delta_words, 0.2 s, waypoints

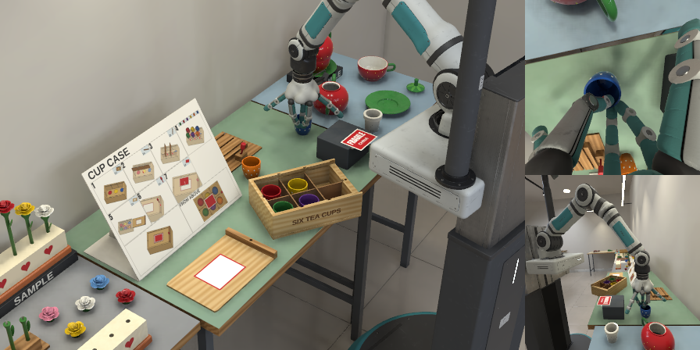R 107 1381 2159, 0 100 -1, -18 -1 -98, 3, tips 0 -10 147, 113 -37 129, 7 7 148, -6 6 150, -113 -37 129. Base. Camera 1435, 0 59 81, 100 1 0

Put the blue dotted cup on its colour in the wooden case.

R up 2 near 1 close 3t500503498i499500500m496496498r505496496l500501499 B500500500
